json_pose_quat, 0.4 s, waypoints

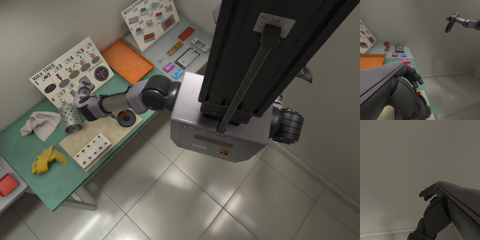R 584 -423 273, 6 -1 -100, 56 -83 4, 96, tips 15 -12 123, 26 105 124, 5 106 125, -16 106 122, -40 102 103. L 137 512 143, -31 -64 -70, -90 44 0, 50, tips 15 -14 124, 23 -79 125, 5 -79 125, -11 -40 66, -27 -38 59. Base. Camera -347 65 1432, 39 7 -92, 27 -96 4
{"right": {"position": [0.584, -0.423, 0.273], "rotation": [0.014, 0.956, 0.292, 0.028], "gripper": 0.096, "thumb": [0.015, -0.012, 0.123], "index": [0.026, 0.105, 0.124], "middle": [0.005, 0.106, 0.125], "ring": [-0.016, 0.106, 0.122], "little": [-0.040, 0.102, 0.103]}, "left": {"position": [0.137, 0.512, 0.143], "rotation": [0.327, 0.490, -0.782, 0.203], "gripper": 0.050, "thumb": [0.015, -0.014, 0.124], "index": [0.023, -0.079, 0.125], "middle": [0.005, -0.079, 0.125], "ring": [-0.011, -0.040, 0.066], "little": [-0.027, -0.038, 0.059]}, "base": [0.000, 0.000, 0.000]}

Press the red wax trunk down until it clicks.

{"left": {"position": [0.137, 0.511, 0.128]}}
